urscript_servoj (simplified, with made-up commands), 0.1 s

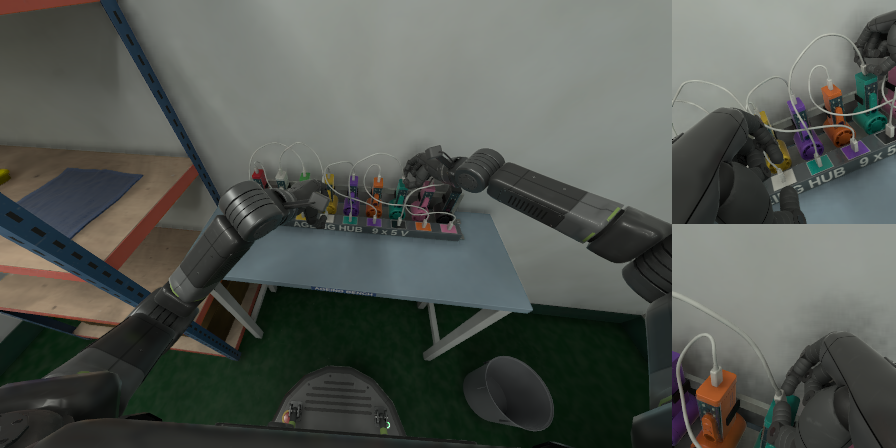R joints 79 47 -84 87 61 -32 61, 635 -168 155, 18 49 -85, 98 -3 19, 1, tips 18 36 107, 18 58 108, 6 45 62, -10 43 56, -22 42 51. L joints 38 24 -35 129 24 -87 55, 460 48 189, 20 -39 -90, -97 6 -24, 13, tips 18 -27 106, 18 -67 107, 7 -43 75, -10 -40 66, -21 -39 59. Torso joints 291. Base. Camera 93 3 578, 65 4 -76, 5 -100 0
right: servoj([1.3842, 0.8289, -1.4653, 1.5261, 1.0706, -0.5665, 1.0584])
right: rq_move(254)
right: set_thumb([0.018, 0.036, 0.107])
right: set_index([0.018, 0.058, 0.108])
right: set_middle([0.006, 0.045, 0.062])
right: set_ring([-0.010, 0.043, 0.056])
right: set_little([-0.022, 0.042, 0.051])
left: servoj([0.6682, 0.4221, -0.6133, 2.2440, 0.4212, -1.5103, 0.9595])
left: rq_move(221)
left: set_thumb([0.018, -0.027, 0.106])
left: set_index([0.018, -0.067, 0.107])
left: set_middle([0.007, -0.043, 0.075])
left: set_ring([-0.010, -0.040, 0.066])
left: set_little([-0.021, -0.039, 0.059])
set_torso([0.291])
set_base([0.000, 0.000, 0.0000])

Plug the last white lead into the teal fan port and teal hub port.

right: servoj([1.4208, 0.8050, -1.4836, 1.4947, 1.1456, -0.6485, 1.0127])
right: rq_move(255)
right: set_thumb([0.020, 0.055, 0.095])
right: set_index([0.022, 0.040, 0.096])
right: set_ring([-0.010, 0.044, 0.055])
set_base([0.000, 0.000, -0.0001])
